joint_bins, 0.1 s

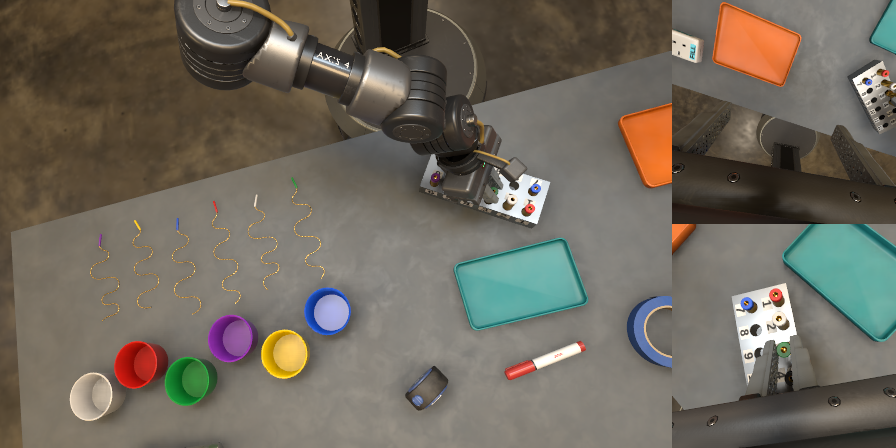R joints 90 25 -111 89 -40 -8 104, 636 -106 86, 34 37 -87, 74 -67 0, 15. L joints 119 12 -124 73 -72 35 148, 617 181 289, 0 0 -100, 0 -100 0, 110. Torso joints 767. Camera 800 -336 865, -26 -4 -96, 35 93 -13

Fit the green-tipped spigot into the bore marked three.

127 128 128 127 129 128 127 0 128 128 128 128 128 128 128 255 128
